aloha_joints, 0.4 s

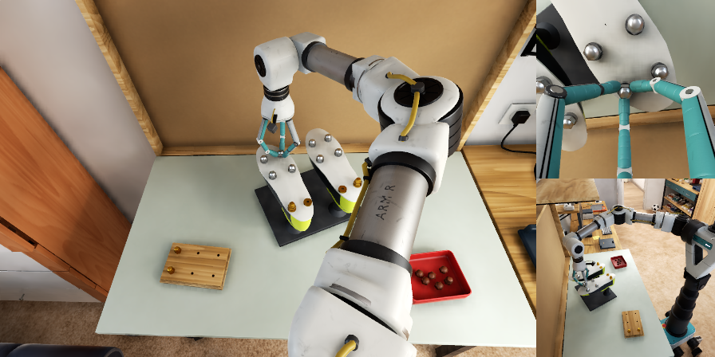R joints 99 44 -112 64 -78 77 159, 647 -317 181, 0 0 -100, 78 63 0, 14, tips 0 -14 199, 11 6 199, -13 5 200. Torso joints 388. Camera 39 -208 852, 61 -6 -79, -19 -98 -7
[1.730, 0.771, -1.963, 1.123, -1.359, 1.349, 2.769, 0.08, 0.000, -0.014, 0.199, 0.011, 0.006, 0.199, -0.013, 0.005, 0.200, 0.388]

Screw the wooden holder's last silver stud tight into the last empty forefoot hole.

[1.711, 0.778, -1.923, 1.123, -1.381, 1.365, 2.145, 0.12, 0.000, -0.018, 0.199, 0.014, 0.008, 0.199, -0.016, 0.008, 0.200, 0.388]
